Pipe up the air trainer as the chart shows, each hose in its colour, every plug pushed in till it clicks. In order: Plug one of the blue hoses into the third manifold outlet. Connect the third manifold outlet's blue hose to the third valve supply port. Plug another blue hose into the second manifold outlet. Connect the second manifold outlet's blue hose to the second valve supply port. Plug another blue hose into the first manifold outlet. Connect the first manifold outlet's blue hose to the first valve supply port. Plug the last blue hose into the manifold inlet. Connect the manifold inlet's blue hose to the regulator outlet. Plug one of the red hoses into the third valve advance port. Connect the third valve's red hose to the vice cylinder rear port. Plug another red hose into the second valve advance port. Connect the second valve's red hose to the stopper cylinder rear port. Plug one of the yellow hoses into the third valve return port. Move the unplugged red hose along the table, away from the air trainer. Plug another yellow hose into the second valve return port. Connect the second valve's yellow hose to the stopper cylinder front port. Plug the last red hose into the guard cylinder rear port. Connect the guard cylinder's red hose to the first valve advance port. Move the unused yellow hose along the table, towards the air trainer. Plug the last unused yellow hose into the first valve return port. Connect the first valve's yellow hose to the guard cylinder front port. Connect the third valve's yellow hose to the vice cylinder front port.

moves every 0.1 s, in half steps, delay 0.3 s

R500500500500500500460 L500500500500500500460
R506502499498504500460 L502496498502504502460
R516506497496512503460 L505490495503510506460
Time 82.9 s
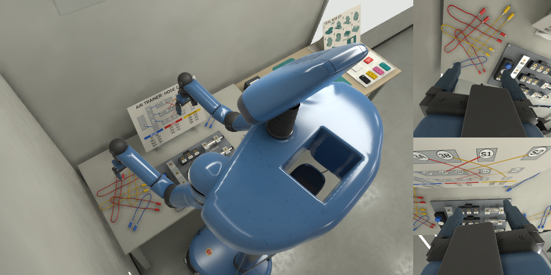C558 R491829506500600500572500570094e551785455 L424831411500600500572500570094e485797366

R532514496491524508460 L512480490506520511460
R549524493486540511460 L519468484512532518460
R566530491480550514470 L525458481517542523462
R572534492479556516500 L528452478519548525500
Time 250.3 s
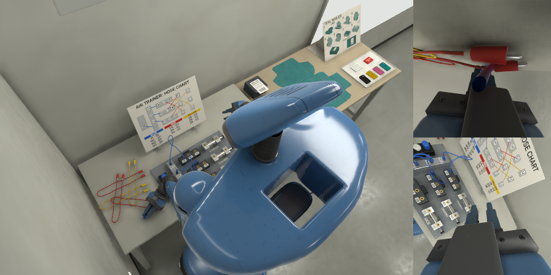C558 R542810482438574527477450584022e589821409 L441888371445555437576500435011e503820344

L516448454532490496500
L519452450535490493500
L521454449537488491500
L525456452537488489500
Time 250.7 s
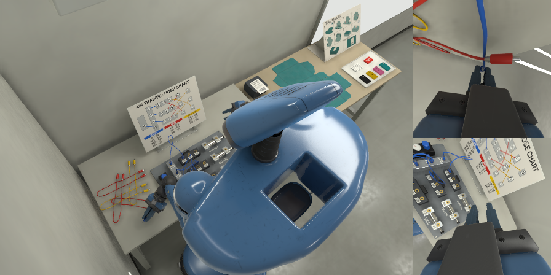C558 R542810482438574527477450584022e589821409 L443877364449564442578507438011e509821332

L533456469534494487500
L539458490534498487500
L542462516534500485500
L542464541535504483500
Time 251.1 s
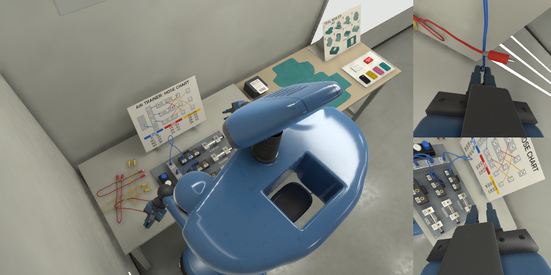C558 R542810482438574527477450584022e589821409 L448867354459582460584516448011e521819317

L540470560535508481500
L538476572535512481500
L535480579533516481500
L532480581533518479500
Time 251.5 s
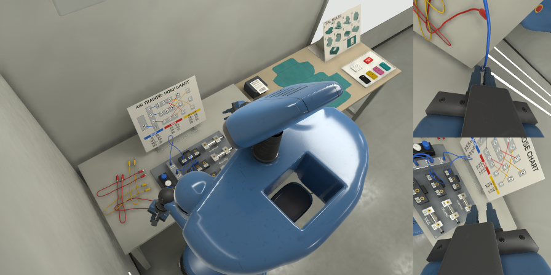C558 R543810482438574527477450584022e589821409 L458858359469594484585520452011e529816310

L528480582530518476500
L526482583530518474500
L522490583529518472500
L520500582527516468500
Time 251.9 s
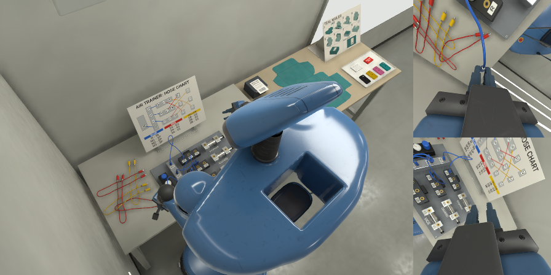C558 R543810482438574527477450584022e589821409 L465853376483598511582520447011e528816312

L516514574523514463500
L517530566523512459500
L514546550519508460500
L509558537516506466500
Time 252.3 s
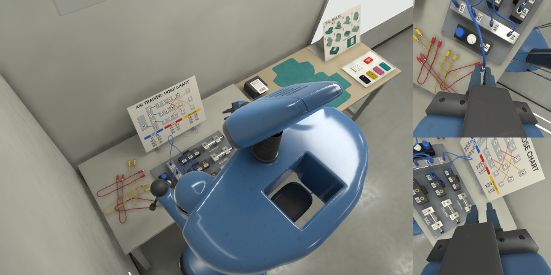C558 R543810482438574527477450584022e589821409 L471852394508595531579514440011e521819320

L505562526511504482500
L503562516503500493500
L503552507
L501540504
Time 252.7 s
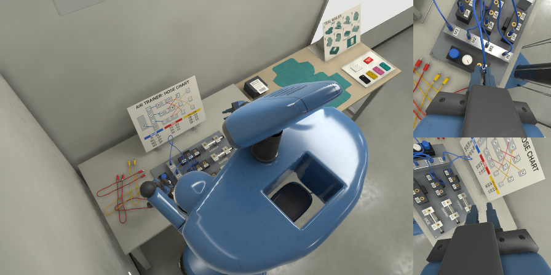C558 R542810482438574527477450584022e589821409 L473862404534584542577501436011e515821328

L500526502
L500514502
hold
hold
